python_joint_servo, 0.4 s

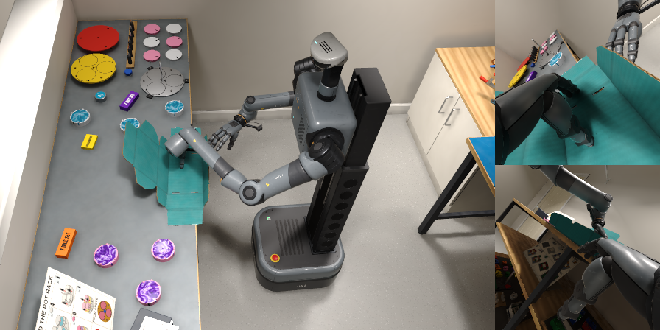R joints -34 25 0 122 102 -40 -83, 399 -183 794, 50 47 -73, 53 51 68, 96, tips 17 -19 119, 30 113 120, 6 113 121, -19 113 118. L joints 51 15 -44 76 69 -70 -40, 581 -93 867, 1 -2 -100, -1 100 -2, 90, tips 15 8 123, 28 -98 126, 6 -100 123, -17 -100 121. Torso joints 656. Base. Camera 523 1170 2408, -11 -61 -79, -99 11 5
right.servo_j([-0.586, 0.442, -0.006, 2.127, 1.778, -0.698, -1.454])
right.gripper.move(0.096)
right.move_thumb(0.017, -0.019, 0.119)
right.move_index(0.030, 0.113, 0.120)
right.move_middle(0.006, 0.113, 0.121)
right.move_ring(-0.019, 0.113, 0.118)
left.servo_j([0.893, 0.256, -0.774, 1.319, 1.212, -1.219, -0.692])
left.gripper.move(0.090)
left.move_thumb(0.015, 0.008, 0.123)
left.move_index(0.028, -0.098, 0.126)
left.move_middle(0.006, -0.100, 0.123)
left.move_ring(-0.017, -0.100, 0.121)
torso.move(0.656)
base.move(0.000, 0.000, 0.000)

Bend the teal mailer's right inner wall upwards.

right.servo_j([-0.461, 0.393, 0.150, 1.842, 1.976, -0.899, -1.644])
right.move_thumb(0.017, -0.019, 0.118)
right.move_index(0.030, 0.112, 0.121)
left.servo_j([0.888, 0.245, -0.786, 1.279, 1.215, -1.212, -0.713])
left.gripper.move(0.088)
left.move_thumb(0.016, 0.005, 0.123)
left.move_middle(0.006, -0.099, 0.125)
